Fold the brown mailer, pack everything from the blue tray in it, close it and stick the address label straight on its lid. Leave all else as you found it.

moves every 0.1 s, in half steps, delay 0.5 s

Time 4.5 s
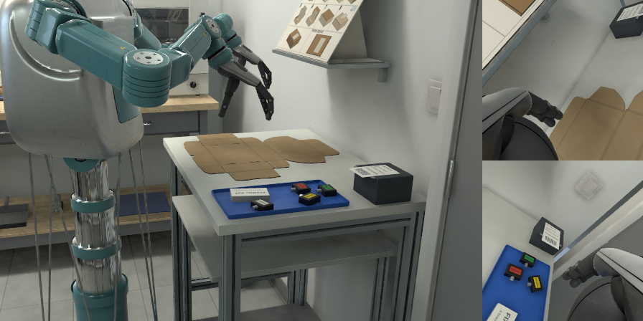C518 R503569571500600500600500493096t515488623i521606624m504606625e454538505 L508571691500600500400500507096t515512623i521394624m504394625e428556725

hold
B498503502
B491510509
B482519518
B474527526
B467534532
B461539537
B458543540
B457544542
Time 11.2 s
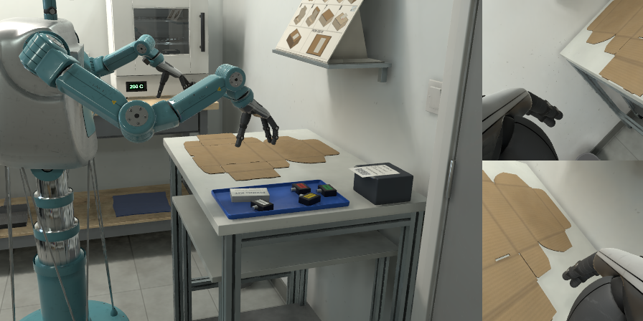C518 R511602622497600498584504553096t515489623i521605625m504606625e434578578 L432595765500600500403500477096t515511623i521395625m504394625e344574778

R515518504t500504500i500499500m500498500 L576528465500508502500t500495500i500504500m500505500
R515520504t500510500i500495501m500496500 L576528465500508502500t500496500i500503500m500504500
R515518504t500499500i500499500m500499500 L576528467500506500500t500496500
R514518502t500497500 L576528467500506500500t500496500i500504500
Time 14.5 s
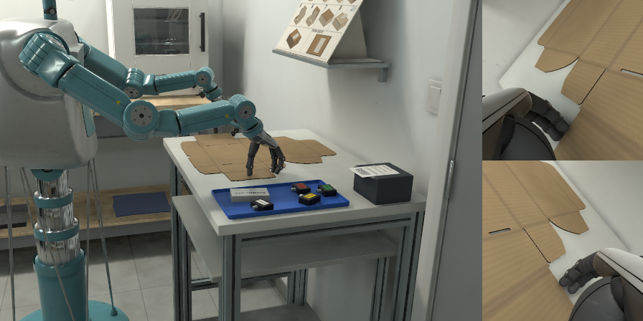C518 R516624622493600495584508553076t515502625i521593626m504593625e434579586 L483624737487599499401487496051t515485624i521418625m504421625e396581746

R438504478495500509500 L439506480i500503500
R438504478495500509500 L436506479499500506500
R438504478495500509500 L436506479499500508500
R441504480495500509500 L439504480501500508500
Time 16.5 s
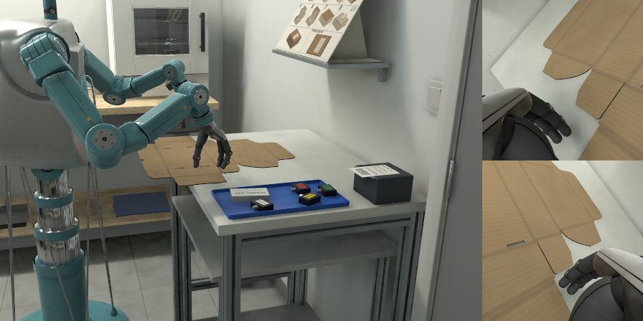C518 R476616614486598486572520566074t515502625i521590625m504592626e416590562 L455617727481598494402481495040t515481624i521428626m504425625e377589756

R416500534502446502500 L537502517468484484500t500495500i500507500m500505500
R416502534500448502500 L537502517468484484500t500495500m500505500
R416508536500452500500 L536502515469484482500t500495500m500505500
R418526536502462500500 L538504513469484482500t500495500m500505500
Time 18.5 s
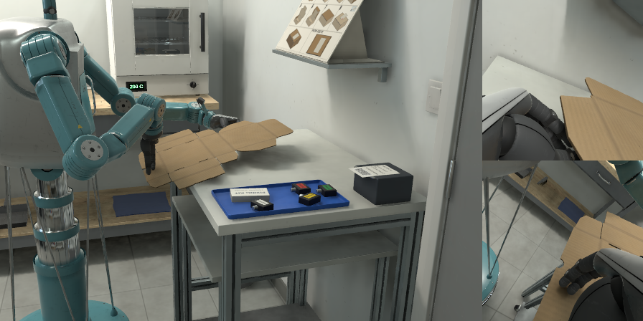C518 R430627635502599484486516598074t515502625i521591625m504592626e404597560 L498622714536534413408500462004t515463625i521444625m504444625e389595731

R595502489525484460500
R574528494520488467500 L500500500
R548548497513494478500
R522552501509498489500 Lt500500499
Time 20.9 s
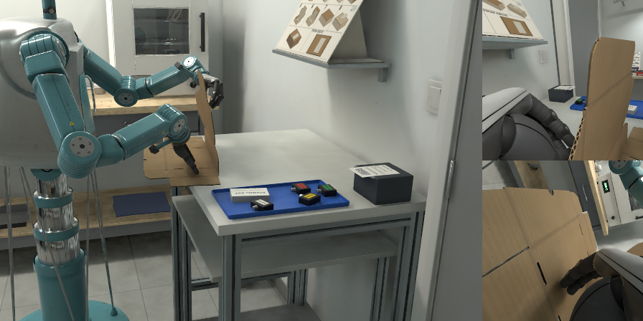C518 R463625632545588516471497596075t514502624i519592625m504592626e402593553 L470588691493575434415531543004t516462625i521444625m504444625e390588744

R492532499t505502500 L447532483510514482500
L475522491503508492500t502505502
Rt507501500
Rt507500500 Lt506511503
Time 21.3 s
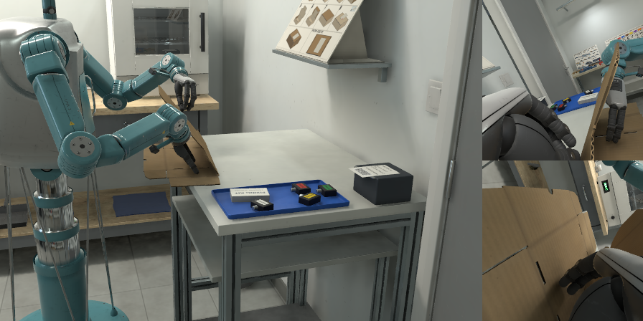C518 R463624632545588517470497595075t515502625i521592625m504592626e403593553 L449591687503587451437540567003t516461624i521444625m504444625e379593750

Rt508500500i508501500 L501512496501500504500t507512503
Lt508514504
Rt508499500 Lt508515504
Rt509497501i508502501m500502500 L504510497499500504500t509519504i500497500m500497500
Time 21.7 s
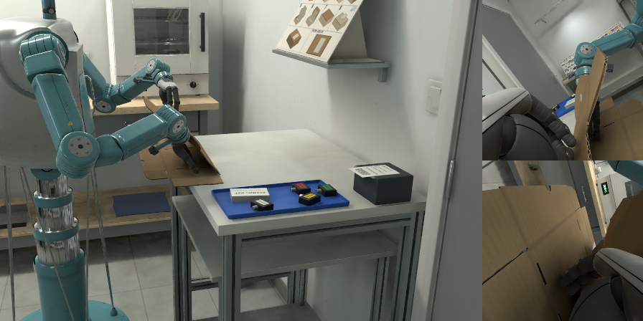C518 R463625632546587518469496595074t513503624i521593625m504592626e402593552 L440595684511589456448543574000t511456622i521444625m504444625e368597753

L520504499495500511500t510526503i500492500m500491500
Rt509496501 L542494500492498517500t510534502i500487500m500487500
Rt510495500 L571482502489494524500t509540500i500483500m500484500
Ri507502500 L592474509484488529500t505542496i500482500m500483500
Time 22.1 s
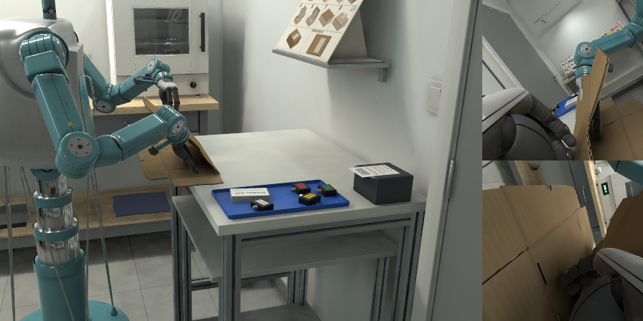C518 R463625632546587518469496595074t513503624i521593625m504592626e402593552 L440595684511589456448543574000t512457622i521444625m504444625e368597753

Rt503498500i501500500m500499500 L605472514480484533500t503535493i500482500m500481500
Rt501503500i499497500m500498500 L605476518476478534500t496506499i500485500m500484500
Rt501508500i499493500m500496499 L600490520474472534500t493491503
L594504523476466534500
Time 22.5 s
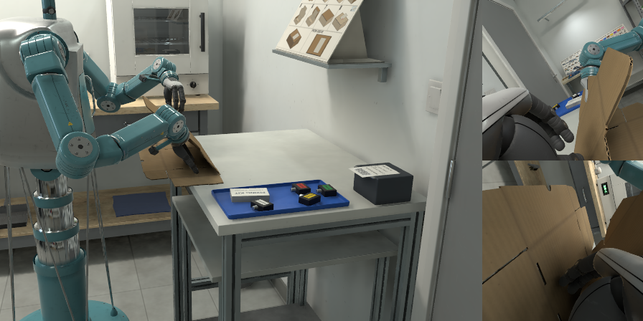C518 R463624632546587518469496595074t514504625i522593626m504593626e402593552 L445594684505588453444541572027t520475624i521434625m504434625e373596751

Rt503507500i501493501 L590512524476462534500t497490502
Rt504504500i502495501m500501500 L590518524476462534500t498495500
Rt504502501i502496501 L594530525474462530500t498498500
Rt504500501i502497501m500502501 L589536532475466524500t498499500
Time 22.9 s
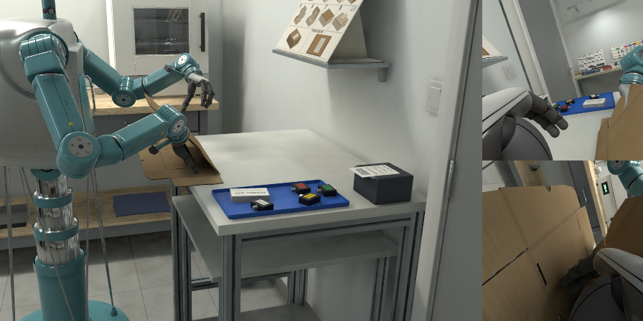C518 R462625632545588518470497595074t512504625i520593625m504592626e402593553 L465588686491580440427535558082t522510621i521413626m504413625e389589745

Rt504499500 L555530561484478514500
Ri502498500m500502500 L519518592
Rt504498500 L499512611500496502500
Ri503499500 L495510610502498500500
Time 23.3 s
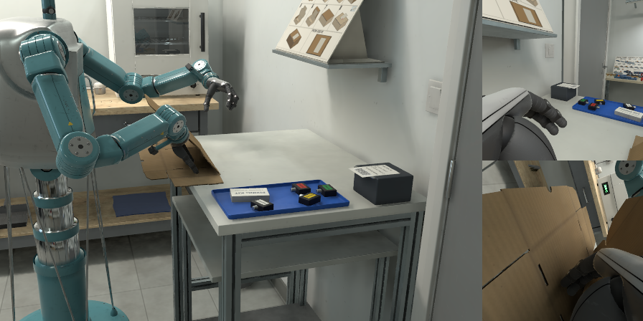C518 R462625632545588517469497595073t511504624i519594625m504590625e402593552 L483591690490566425408523532071t517497624i521411626m504410625e397584740

Rt504498500 L487508597506502497500
L475508578511510494500
L451502543523520489500
Rt504497500 L429498510534530483500
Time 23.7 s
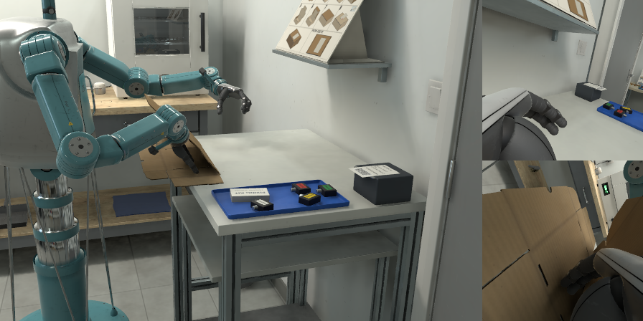C518 R462625632545588518469497595074t511504624i518594625m504592625e402593552 L492595704494557418403516518071t515496624i521410626m504410625e402579738

L416498492538536481500
R496522501491502507500 L416496490538538481500
R479496491488510516500 L416496490538538483500
R457468482486518528500e503492490 L417498487538538481500
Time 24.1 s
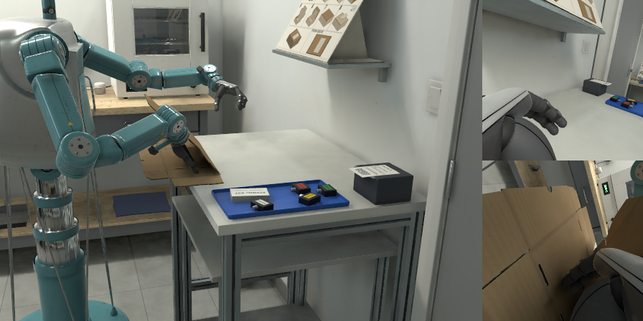C518 R462625632545587518469497595074t511504624i519594625m504593625e402593552 L487597723493562422405519524071t515496624i521410626m504410625e402573746

R430466479492520531500 L429508470537540479500
R409486482498518533500t501499500i500501500 L444522447535542479500
R401502486501516534500i500501500 L462534429531542477500
R403504487503516534500 L475542419529542478500
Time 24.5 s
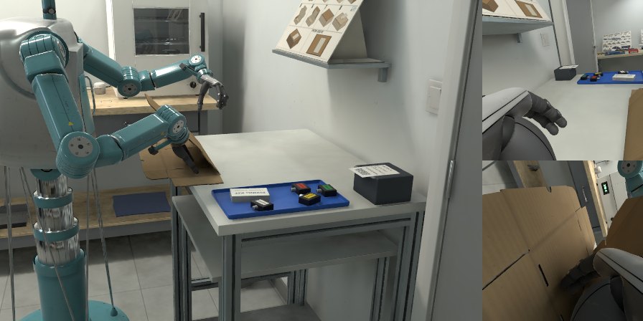C518 R462625632544589517471496596075t511503624i519594625m504593625e402593552 L469596723487583446418521552071t515496624i521410626m504410625e391580753

R401502488502514532500 L480546416527540478500
R402506490504514532500e439492470 L484548415526536480500
R407524497509518523500e418500477 L496554412519526489500
R416544508514522510500 L508560414512514498500
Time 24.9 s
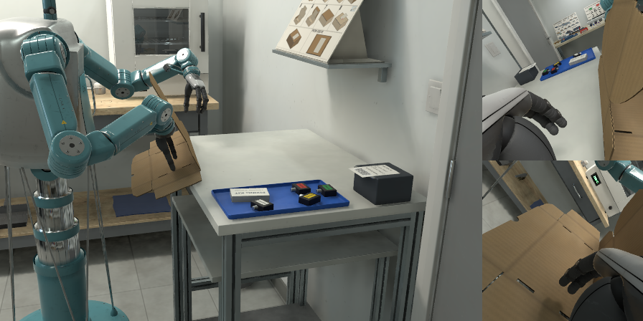C518 R445621628524597509485495599077t515501624i521593625m504593625e398591548 L455600716490596474440515579071t515496624i521410626m504410625e383583758

R428560516515524504500 L513564434506508503500
R440570520514526500500 L508564456504504501500
R463584521512528498500 L503558479
R485592524508528499500e420528546 L499546494
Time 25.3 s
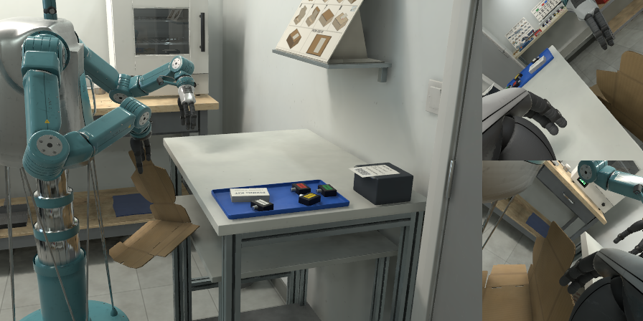C518 R424622626503599511498489599077t515501624i521594625m504593625e387589541 L452610699501600495466505594071t515496624i521410626m504410625e384587752

R512578527504520499500e461538554 L500526500
R530552530502510498500
R536508525500502498500 L501522504
R529468518500496500500 Li500499500
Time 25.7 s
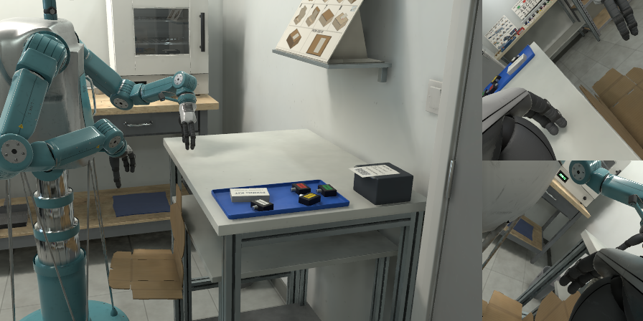C518 R409635630503598521517479596077t515501624i521594625m504593625e364591540 L453623686500600500471500596071t515496624i521410626m504410625e388591742

R526446513498490500500 L499522504m499498501
R528444510496484501500 Lm499497501
R532446512494480503500 Lt499498500
R538448511492480503500
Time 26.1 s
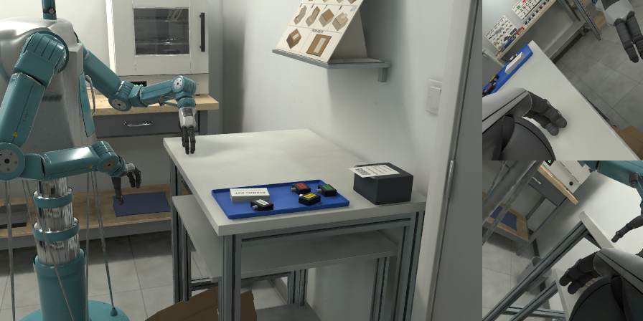C518 R412649636507597523528475593077t515501624i521594625m504593625e355597550 L454626686501600500471501596071t515497624i521411625m505412625e388592741

R540450509492478501500 Li500498500
R541450504492476501500 Lm499496501
R543452504490478501500e584498523 Lt499497501
R546454508490482501500 Lm499496501
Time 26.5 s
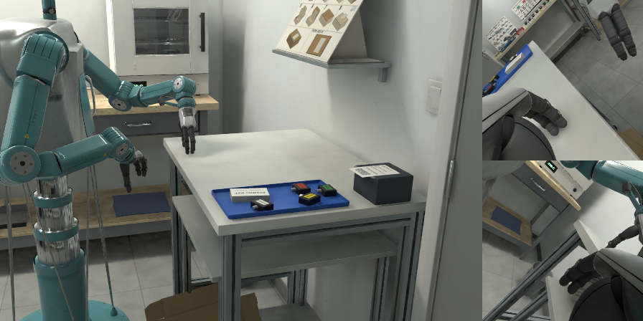C518 R419637639504598522518478596077t515501624i521594625m504593625e368600551 L454626686501600500471501596071t515497624i521411625m504412625e388592741

R544454512490490501500
R542454514490496501500 Lm499495501
R547464520488496500500 Lt499497500
R551478521486496500500 Lt500499500m499497501
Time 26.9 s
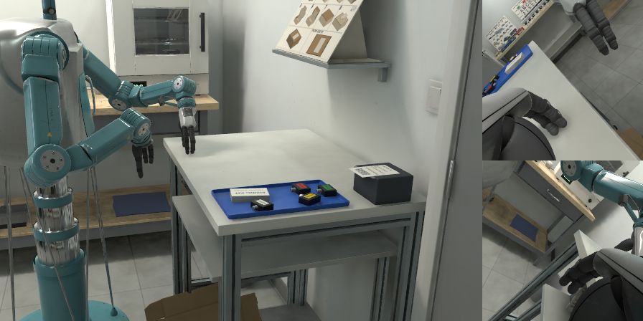C518 R426627639501599516504484599077t515501624i521594625m504593625e382600553 L453626686501600500471501596071t515497624i521411625m504411625e388592741

R547494518488498500500 Lt500496500i500503500m500500501
R534504513492498499500 Lt500492500i500505500m500502500
R519506507 Lt500493500
R508502503498500500500 Lt500494500m500501500
